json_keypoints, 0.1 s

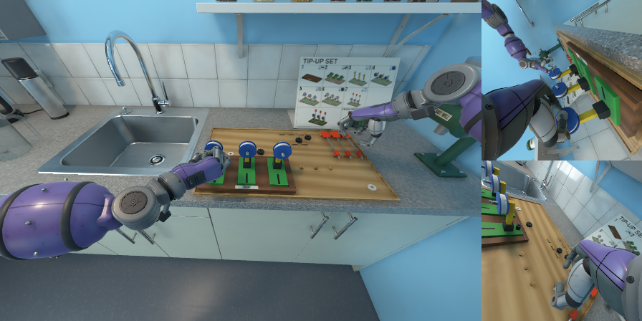R 579 -329 118, 0 0 -100, 82 57 0, 20, tips 17 23 106, 17 72 108, 6 44 74, -10 40 66. L 503 93 125, 100 -1 -9, 0 100 -9, 9, tips 17 -30 107, 18 -63 109, 6 -44 67, -10 -41 60. Base. Head 2 44. Camera 163 3 423, 72 3 -69, 4 -100 0
{"right": {"points": [578.9, -329.1, 238.2, 562.8, -340.6, 118.2, 595.8, -317.6, 118.3], "thumb": [17.2, 22.6, 105.9], "index": [16.6, 71.7, 108.1], "middle": [6.3, 43.8, 74.0], "ring": [-9.9, 40.3, 66.0]}, "left": {"points": [383.8, 94.5, 135.5, 503.4, 107.6, 123.4, 503.3, 78.9, 125.9], "thumb": [16.8, -29.7, 106.7], "index": [17.6, -63.0, 108.5], "middle": [6.1, -44.2, 67.5], "ring": [-9.9, -41.2, 60.1]}, "base": [0.0, 0.0, 0.000], "head": [0.036, 0.766]}

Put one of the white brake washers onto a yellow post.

{"right": {"points": [579.0, -329.2, 238.2, 562.7, -340.8, 118.1, 596.1, -317.5, 118.2], "thumb": [17.1, 22.5, 105.9], "index": [16.4, 71.8, 108.1], "middle": [6.3, 43.8, 74.1], "ring": [-9.9, 39.9, 65.5]}, "left": {"points": [389.8, 94.7, 135.5, 509.4, 105.9, 123.6, 509.3, 81.1, 125.7], "thumb": [16.3, -31.6, 105.0], "index": [18.9, -57.9, 106.2], "middle": [6.1, -44.2, 67.2], "ring": [-9.9, -41.1, 59.8]}, "base": [0.1, 0.0, 0.000]}
